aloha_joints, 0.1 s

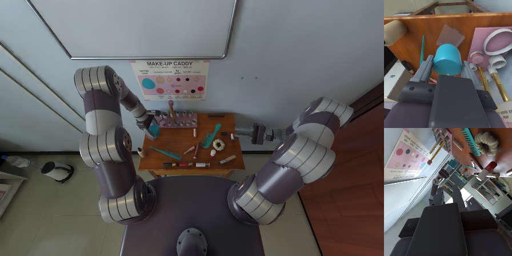R joints 43 40 36 89 -121 -86 140, 381 -229 934, 24 95 -20, -63 0 -78, 23. L joints 13 42 10 101 23 35 45, 445 222 848, -6 -24 -97, 98 -22 -1, 69. Torso joints 680. Base. Head 0 57. Camera 12 -1 1543, 54 0 -84, 0 -100 0
[0.219, 0.737, 0.175, 1.765, 0.403, 0.616, 0.787, 0.74, 0.758, 0.691, 0.634, 1.559, -2.111, -1.504, 2.444, 0.25, 0.680, 0.000, 0.000, 0.000, 0.001, 0.998]

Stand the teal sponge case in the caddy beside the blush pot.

[0.225, 0.832, 0.118, 1.613, 0.425, 0.683, 0.984, 0.71, 0.758, 0.691, 0.634, 1.558, -2.112, -1.505, 2.445, 0.25, 0.680, 0.000, 0.000, 0.000, 0.003, 0.997]
